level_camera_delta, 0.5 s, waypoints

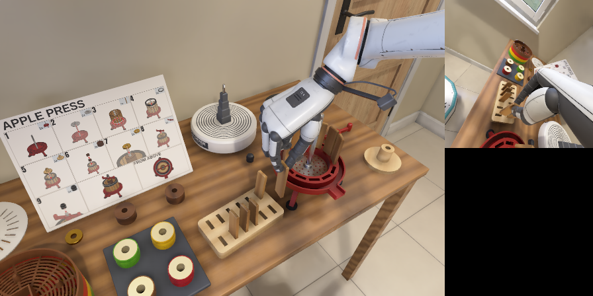R 138 509 484, 0 100 0, -95 0 -32, 0, tips 21 53 176, 23 77 178, 9 62 93, -14 58 83, -31 58 75. Base. Camera 711, 0 69 72, 100 0 0

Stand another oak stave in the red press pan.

R598456551500560500500t502516495i503484494m500502496r500502498l500502498 B500500500
